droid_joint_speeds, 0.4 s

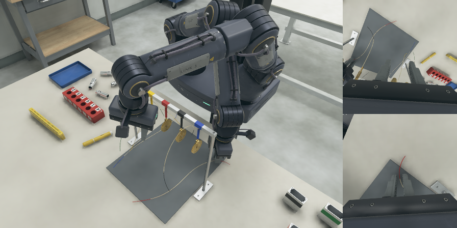R joints -70 78 -24 72 15 51 95, 344 239 877, 3 -3 -100, 72 70 0, 13. L joints -11 46 7 54 -14 85 -134, 586 99 1118, -5 -17 -98, 47 -87 13, 42. Torso joints 576. Base. Camera 845 476 1654, -51 -47 -72, -68 73 0

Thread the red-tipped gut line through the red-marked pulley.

[0.01, 0.05, 0.01, -0.01, 0.01, -0.05, 0.00, 0.88, 0.00, 0.00, 0.00, 0.00, 0.00, 0.00, 0.00, 0.62, 0.000, 0.000, 0.000, 0.000]
